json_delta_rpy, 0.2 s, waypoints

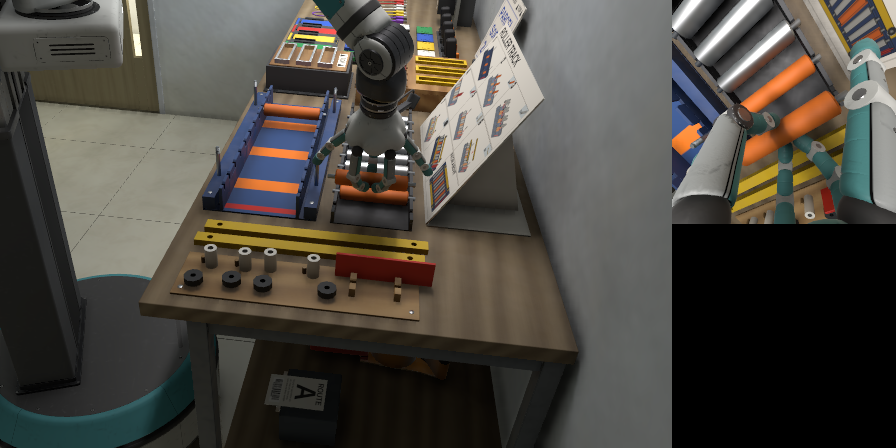R 569 -367 885, 8 19 -98, -36 -91 -20, 24, tips 0 -21 145, 100 -32 140, 10 17 145, -10 17 145, -100 -32 139. Base. Camera 221 -1242 1425, 26 78 -56, 96 -27 6

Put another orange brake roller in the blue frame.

{"arm": {"position": {"x": -30.4, "y": 26.7, "z": 30.5}, "rotation": {"roll": -1.0, "pitch": 0.8, "yaw": 0.0}, "grip": 0.06, "thumb": {"thumb_x": 0.0, "thumb_y": 19.5, "thumb_z": -11.2}, "index": {"index_x": -2.8, "index_y": 0.8, "index_z": 1.2}, "middle": {"middle_x": -6.0, "middle_y": -15.0, "middle_z": -8.2}, "ring": {"ring_x": 6.1, "ring_y": -15.9, "ring_z": -9.0}, "little": {"little_x": 7.1, "little_y": 2.0, "little_z": 4.1}}, "base": {"forward": 0.1, "left": 0.2, "turn_left": 0.0}}
